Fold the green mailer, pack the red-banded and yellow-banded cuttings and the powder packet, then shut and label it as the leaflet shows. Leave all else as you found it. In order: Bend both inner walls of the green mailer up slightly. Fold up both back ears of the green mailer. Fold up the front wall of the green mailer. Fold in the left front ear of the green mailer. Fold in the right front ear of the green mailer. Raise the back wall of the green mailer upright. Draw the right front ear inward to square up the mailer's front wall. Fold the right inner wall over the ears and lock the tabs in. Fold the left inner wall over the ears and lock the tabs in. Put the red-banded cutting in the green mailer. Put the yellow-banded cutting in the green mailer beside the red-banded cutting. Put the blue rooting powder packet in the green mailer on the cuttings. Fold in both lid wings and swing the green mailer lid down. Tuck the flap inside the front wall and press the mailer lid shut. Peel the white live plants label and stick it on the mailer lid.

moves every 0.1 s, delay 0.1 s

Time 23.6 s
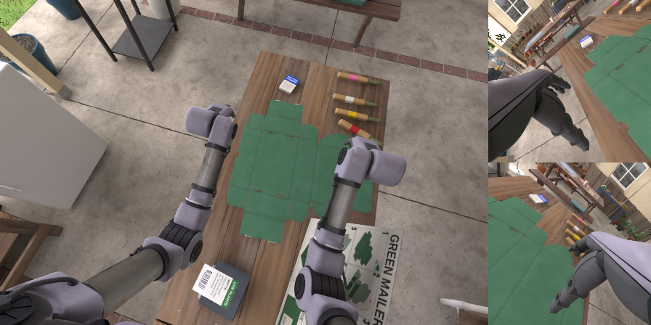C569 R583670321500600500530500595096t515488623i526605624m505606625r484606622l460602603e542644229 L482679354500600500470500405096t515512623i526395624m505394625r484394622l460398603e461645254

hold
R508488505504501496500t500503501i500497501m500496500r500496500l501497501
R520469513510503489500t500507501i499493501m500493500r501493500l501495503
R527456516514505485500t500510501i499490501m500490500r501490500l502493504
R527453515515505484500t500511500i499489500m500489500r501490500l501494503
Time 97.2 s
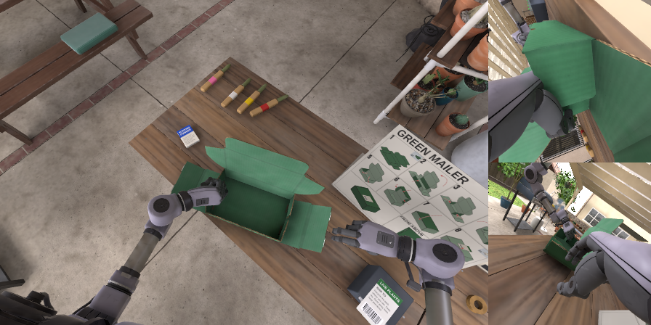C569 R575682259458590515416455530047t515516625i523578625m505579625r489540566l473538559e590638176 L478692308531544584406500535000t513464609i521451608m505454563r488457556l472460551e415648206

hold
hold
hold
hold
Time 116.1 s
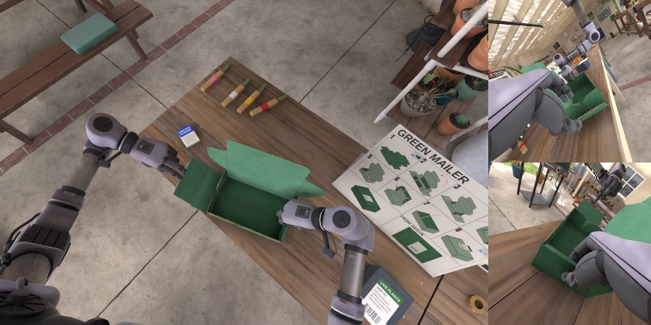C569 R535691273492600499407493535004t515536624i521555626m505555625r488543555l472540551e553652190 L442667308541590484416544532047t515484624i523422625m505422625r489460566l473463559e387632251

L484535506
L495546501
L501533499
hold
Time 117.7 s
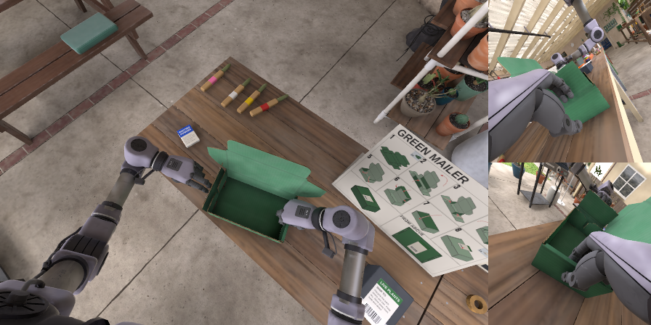C569 R535691273492600499407493535004t515536624i521555626m505555625r488543555l472540551e553653190 L464682299554581479424558529047t515484624i523422625m505423625r489460566l473463559e405644245

L524497491498500496500
L522500491i500496501
L517505493502500505500
L511509495504500510500t500498500i500500501m500500501
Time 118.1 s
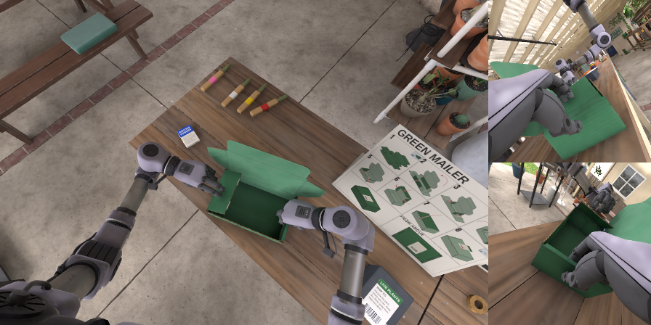C569 R535691273492600499407493535004t515536624i521555626m505555625r488543555l472540551e553653190 L475680295560577477428564528047t515484624i523423625m505423625r489460566l473463559e412647242

L506509497504501512500t500496500i500502500
L502508499502501511500t500490499i500506499m500504500r500500498l500499499
L501507500501501509500t500490499r500500497l500500498
L500508500501501509500t500495499i500503499m500503499
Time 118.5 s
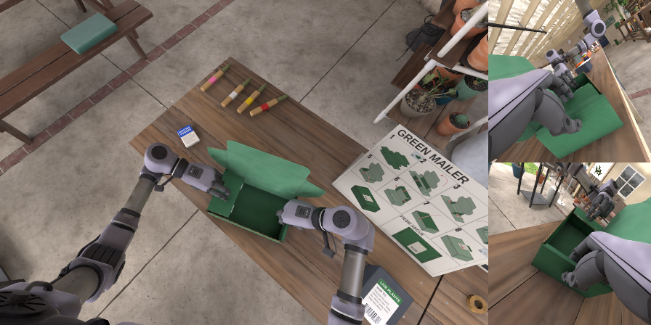C569 R535691273492600499407493535004t515536624i521554626m505555625r488543555l472540551e553652190 L478683294547586480420551531043t515481624i523424626m505423625r489460566l473463559e413648241

L500508500500501509500t500496500i500502500m500505499l500500498
L500508501499502508500i500503500m500506499
L499508501499502507500t500497500
L498508501498502507500t500496500i500503500
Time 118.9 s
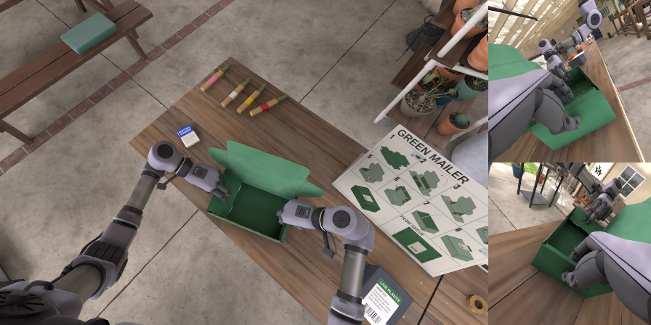C569 R535691273492600499407493535004t515536624i521555626m505555625r488543555l472540551e553652190 L477687294535591479415540533035t515477624i523427625m505426625r489460563l473462557e415648243

L498507501497502506500i500504500m500503500
L498507501498501506500t500496499i500503500
Rt504527488m500491495 L498511501500501507500t500496499i500503500m500503500
L498515500501500507500i500503500m500504500
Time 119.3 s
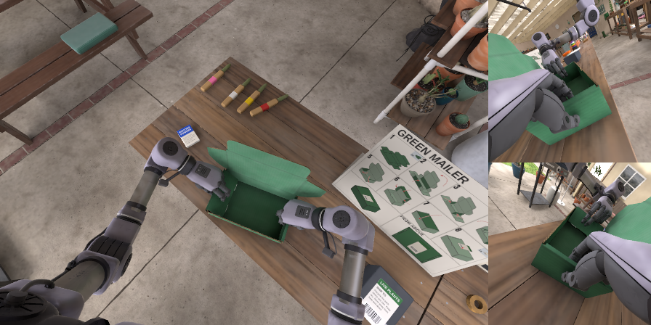C569 R535691273492600499407493535004t515536624i521554626m505555625r488543555l472540551e553653190 L476689295527593476412534534030t515474624i523429625m505429624r489459561l473462557e417648245

L498516500502499509500t500497500m500503500
L498517500502499512500
L498518500501499513500
L498518500500499513500
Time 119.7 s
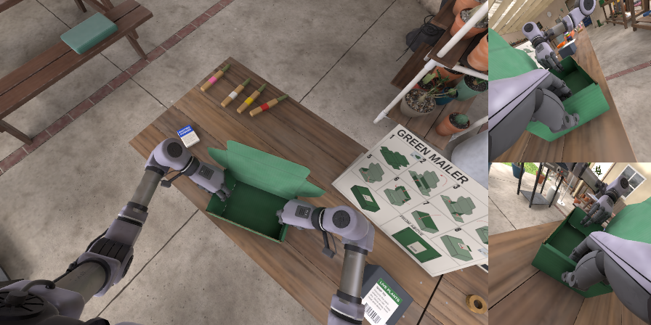C569 R535691273492600499407493535004t515536624i521555626m505555625r488543555l472540551e553652190 L476690295516597483409521536026t515471623i523430625m505430625r488457558l473462557e418649244

L498518500500499513500
L498518500499499513500t500497500i500504500m500504500
hold
Lt500497499i500504499
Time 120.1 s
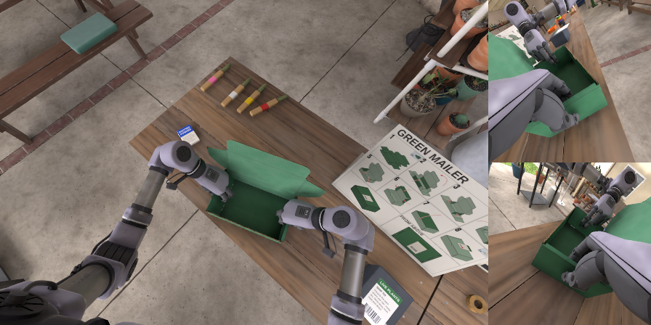C569 R535691273492600499407493535004t515536624i521555626m505555625r488543555l472540551e553653190 L477691295500600491407504537024t515470623i522432625m505431624r488459555l473462557e421650242

Lt500494499i500504499m500504500
Lt500492498i500505499m500505499r500501508
Lt501491498
Lt501490497i500505499m500505498r500501507l500499499
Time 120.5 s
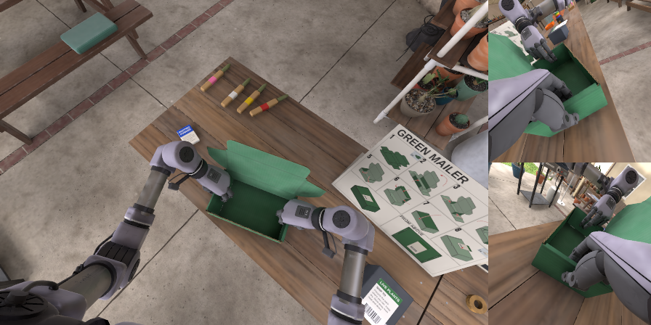C569 R535691273492600499407493535004t515536624i521555626m505555625r488543555l472540551e553653190 L477691295499600491407502537021t515470624i522435625m505434625r488459554l473462557e421650242

Lt501488497i500505499m500505498
Lt501487497i500506499m500506498
L495513500495498501500t501486496i500506498
L494509500498498498500t501485496i500506498m500506498r500501506l500500499
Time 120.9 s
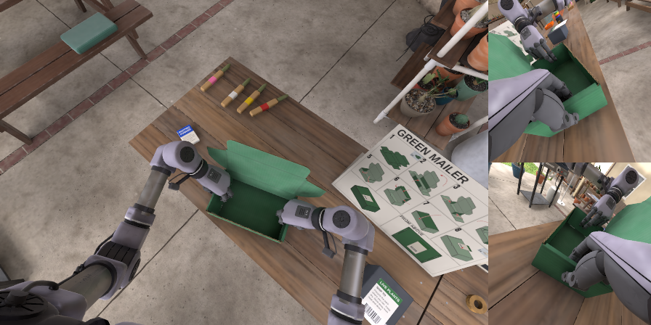C569 R535691273492600499407493535004t515536624i521555626m505555625r488543555l472540551e553652190 L477691295498600491407502537018t515470624i522437625m505436624r488458555l473461556e422650242

L493505499500499496500t501483495i499506498m500506498
L494502499500499495500t501483495i500506499m500506498r500501504
L495500498499498496500t501483494i499507498m500506498
L496500498498498497500t501482494i499508498m500507498
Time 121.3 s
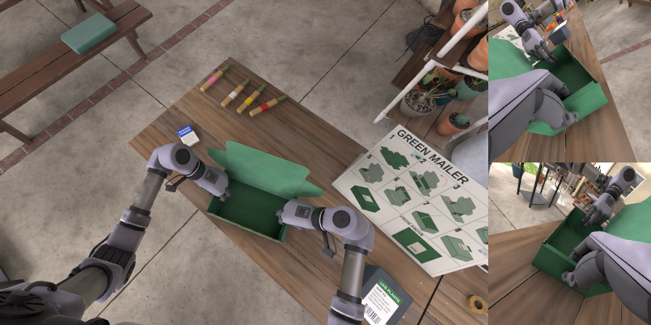C569 R535691273492600499407493535004t515536624i521555626m505555625r488543555l472540551e552653190 L476691295503600495407504537012t516467624i522440624m505440624r488457559l473461555e418650240

Lt502481493i499509497m500508497r500501500l500500499
Lt502480493
Lt502478491i499510496m500509496
Lt503477491m500509496
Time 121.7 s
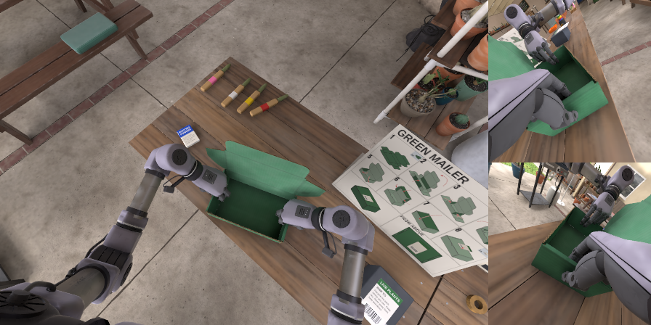C569 R535691273492600499407493535004t515537624i521555626m505556625r488543555l472540551e552653190 L476690295505600495407506536010t515466624i522441624m505441624r488457559l473461554e417649240

Lt503476490i499511496m500510496
Lt503475489i499511496r500501499l500499499
L499503500499500501500t503473489i499512496m500511495
L500507500497500505500t504473488l500499499
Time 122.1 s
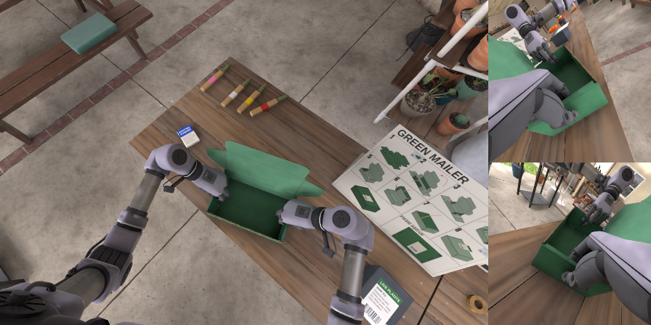C569 R535691273492600499407493535004t515537624i521555626m505556625r488543555l472540551e552653190 L476691295505600495407506536009t515465623i521442624m505442624r488457559l473461554e417649240

L501511500495499508500t504474489r500501499l500499499
L501514500495499507500t503476490i499510496m500509496r500501499l500499498
L500516500496499505500t502477491i499508497m500507497
L499517500t502478492r500500501
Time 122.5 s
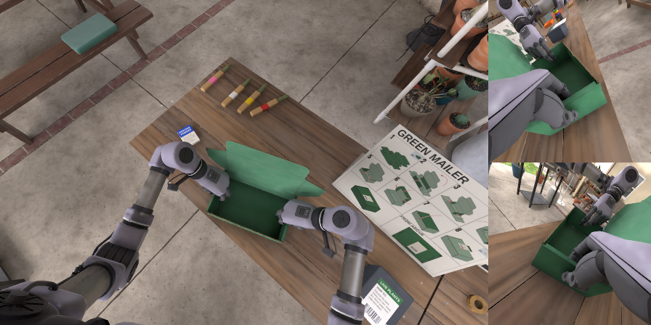C569 R535691273492600499407493535004t515536624i521555626m505555625r488543555l472540551e553653190 L476691295496600492407499537007t515466624i521444624m505444623r488457555l472460552e421650242

L498518500t502479492i500506498m500505498
hold
L498517500t502479493i500504499m500503499
Lt502479493
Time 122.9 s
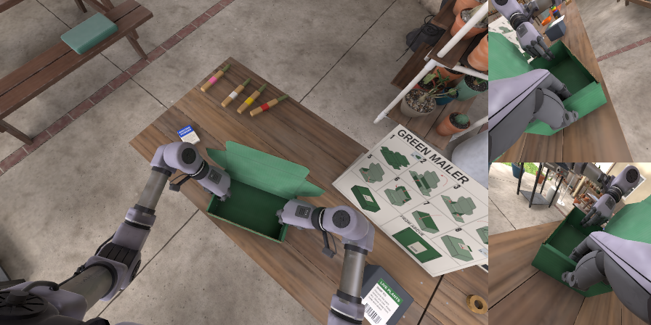C569 R535691273492600499407493535004t515537624i521555626m505555625r488543555l472540551e553653190 L476692295494600494407497537006t515467624i521445623m505445622r488457554l472460551e422650241

Lt502480493
hold
hold
L496514501t501485496i500502499m500502500r500500502
L495513501t500496499i500501500m500501500r500500501
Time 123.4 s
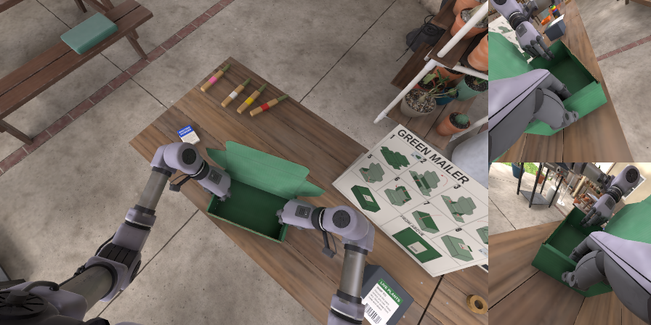C569 R535691273492600499407493535004t515537624i521555626m505555625r488543555l472540551e553653190 L476692295494600494407497537007t516467624i521445623m505446622r488457553l472460551e422650241

L494513501t500501500i500499500m500499500
L494513502
Lt500500499i500499500m500499500r500500501
L493511502t500500499m500499500r500500501
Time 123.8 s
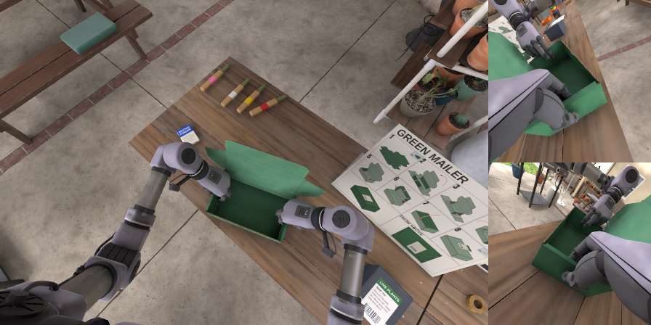C569 R534691273492600499407493535004t515537623i521556626m505556625r488543555l472540551e552653191 L476692295495600494407497537011t515470624i521443624m505444623r488457553l472460551e422650242

L494503500498498499500t500502500i500498500m500497500
L494495499500498497500t500506500i501491500m500491500r500501504l500501503
L496494499499499497500t500507500i501488500m500488501r500502508l501502505
Lt500505500i501488500m500488501l501502506
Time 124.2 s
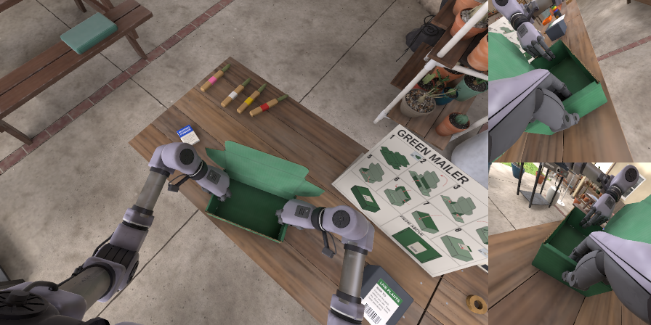C569 R534691273492600499407493535004t515537623i521556626m505556625r488543555l472540551e552653190 L475691295496600495407498536019t515472624i522438625m505438623r488457554l472460551e420650241

Li501491500m500491501r500502508l500502505
Lm500494501r500501505
L500501499i500498500m500498501r500501504l500500502
Lt500499500i500503501m500500501
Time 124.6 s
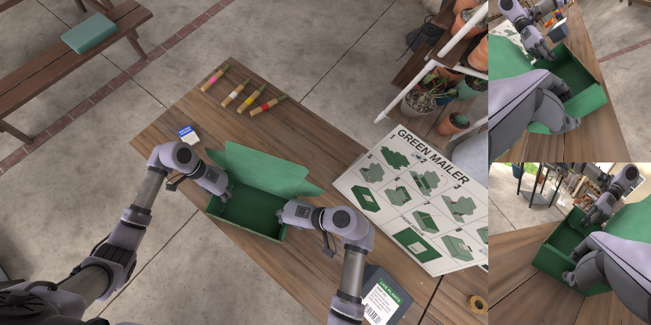C569 R534691273492600499407493535004t515537623i521556626m505556625r488543555l472540551e553653190 L475690295497600494407500536037t515477624i523425625m505425625r489460563l473462558e420650241

Li500505501m500502501r500500503l500500501
Lm500503501r500500504
Li500505500m500504500
Lm500504500r500499504
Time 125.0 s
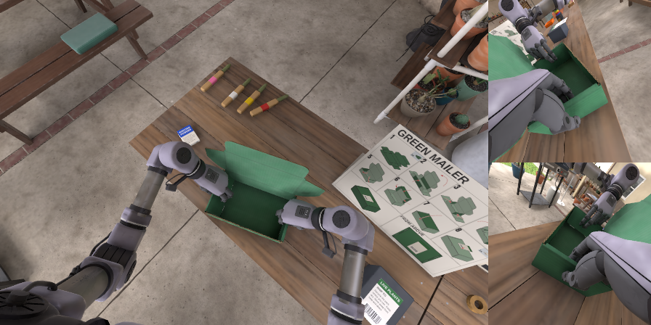C569 R534691273492600499407493535004t515537623i521556626m505556625r488543555l472540551e553653190 L475690295498600494407500536035t515476624i523427626m505426626r489461564l473462559e419650241

Li500504499m500504499r500499504
Li500504499m500504499r500499504
Lr500499504
Lm500503499r500499504
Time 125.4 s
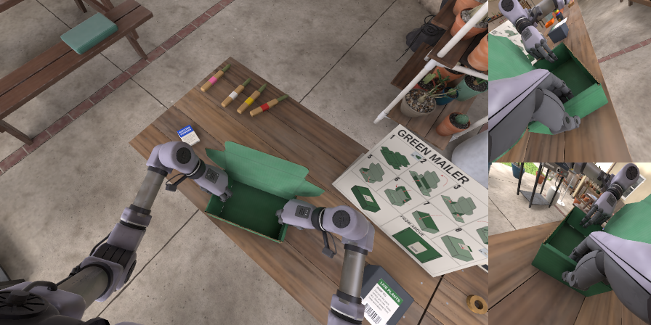C569 R534691273492600499407493535004t515537623i521556626m505556625r488543555l472540551e553653190 L475690295498600494407500536032t515476624i523430625m505429626r489460565l473462559e419650241

hold
Li500502500r500499504
L500504499499500498500t500498500i500500501m500501500r500500502
L499505499500500494500t500496500i500499500m500500501r500500501
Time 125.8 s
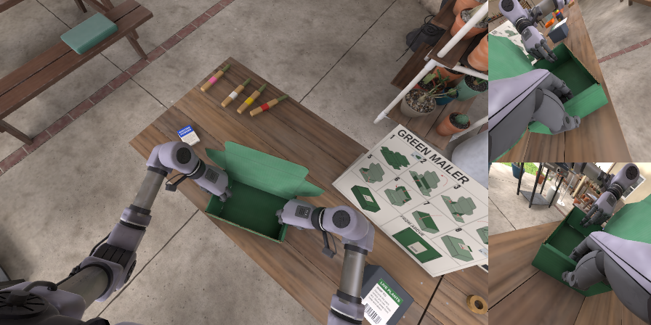C569 R534691273492600499407493535004t515537623i521556626m505556625r488543555l472540551e553653190 L475689295498600494407500536030t515476624i522431625m505430625r489460565l473462559e419650241

L498506499500500494500m500499500
L498505499500500497500t500496501
Ri499482492m500488495 Lt500497500
L498505498499500500500t500496500
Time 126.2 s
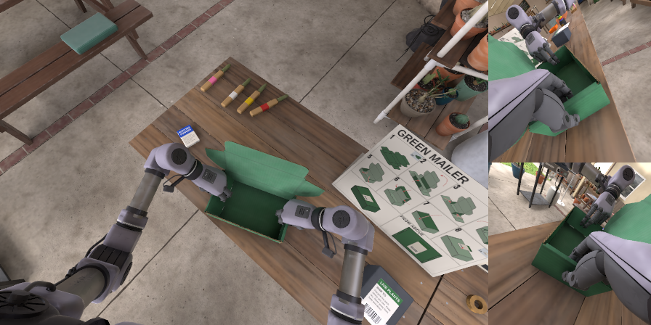C569 R534691273492600499407493535004t515537623i521556626m505556625r488543555l472540551e552653190 L476690295505600495407507536028t515472624i523429625m505429625r489460565l473462559e417649240

Lt500495500
hold
Lt500495498i500503499m500503499r500500501
L499506499498499502500t502481493i499511498m500511497r500500499l500500498
L500509499495500505500t504467484i499518495m500517493r500500497
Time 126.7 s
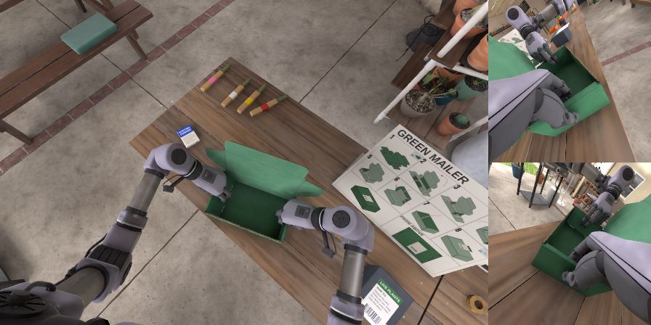C569 R534691273492600499407493535004t515537623i521556626m505556625r488543555l472540551e552653190 L476690295505600495407507536025t515469625i523429625m505429625r489459565l473462559e417649240

L500512499493500507500t505464482i499519495m500518493r500499498l500500497
L500513499494499507500t505463482i499515495m500514494r500499498
L500514499495499505500m500509497l500500498
Lr500501499l500500498
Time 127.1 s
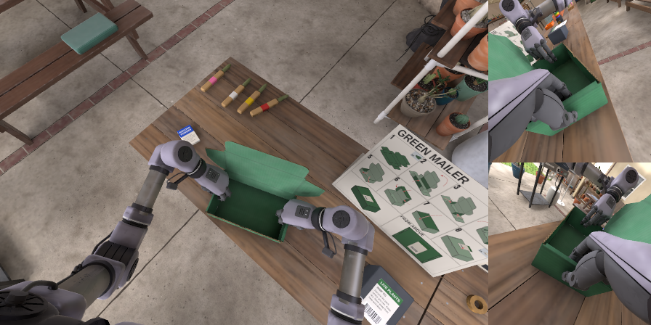C569 R534691273492600500407493535003t515537623i521555626m505556625r488543555l472540551e553653190 L476691295497600491407500537008t514465623i521442622m505443621r488456559l473462556e421650242

Ll500500498
Lm500506497r500501499l500500498
Ll500499498
Ll500499498
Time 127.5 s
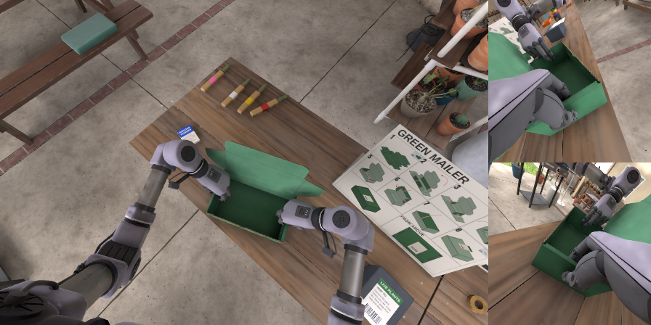C569 R534691273492600499407493535003t515537623i521555626m505556625r488543555l472540551e553652190 L476691295494599491408498538007t515465623i521443622m505444621r488455558l473462554e422650243

Lt505465482l500499498
L498512499497497498500
L497509499500497495500l500499499
L497506498501498493500
L497503498501498493500l500499499
